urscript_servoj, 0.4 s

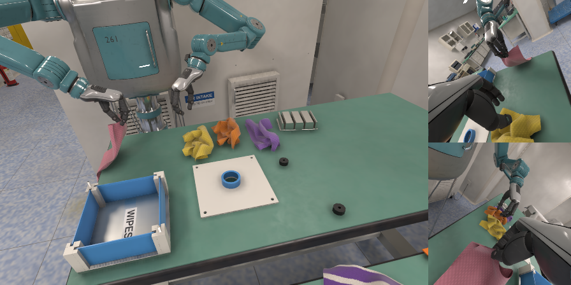R joints 99 33 -125 110 -69 16 144, 380 -32 143, 0 14 -99, 3 99 14, 0, tips 14 38 124, 18 50 125, 3 47 125. L joints 13 59 -34 136 47 -56 7, 344 175 133, 6 -6 -100, -65 75 -8, 32, tips 15 -23 124, 21 -70 125, 4 -70 125. Torso joints 367. Base. Camera 1102 175 503, -81 10 -57, 18 98 -8
servoj([1.7357, 0.5815, -2.1814, 1.9227, -1.2044, 0.2736, 2.5185]) # right
rq_move(255) # right
set_thumb([0.014, 0.038, 0.124]) # right
set_index([0.018, 0.050, 0.125]) # right
set_middle([0.003, 0.047, 0.125]) # right
servoj([0.2250, 1.0240, -0.5863, 2.3702, 0.8185, -0.9709, 0.1214]) # left
rq_move(171) # left
set_thumb([0.015, -0.023, 0.124]) # left
set_index([0.021, -0.070, 0.125]) # left
set_middle([0.004, -0.070, 0.125]) # left
set_torso([0.367])
set_base([0.000, 0.000, 0.0000])

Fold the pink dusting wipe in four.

servoj([1.7405, 0.5174, -2.1946, 1.9032, -1.2155, 0.2243, 2.5651]) # right
rq_move(254) # right
set_thumb([0.017, 0.057, 0.118]) # right
set_index([0.019, 0.035, 0.120]) # right
set_middle([0.004, 0.041, 0.122]) # right
